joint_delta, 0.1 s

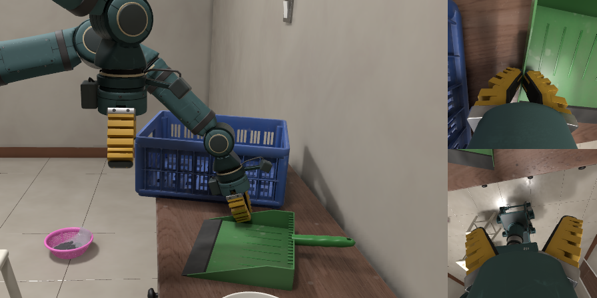R joints -11 18 2 112 -24 57 27, 480 -144 292, 0 0 -100, 0 -100 0, 87. L joints 2 67 -2 66 -22 27 -6, 745 162 28, 34 -10 -93, -30 -95 0, 1. Torso joints 121. Camera 520 -802 522, 16 93 -32, 99 -15 6

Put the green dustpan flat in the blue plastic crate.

L479437465651490417533499
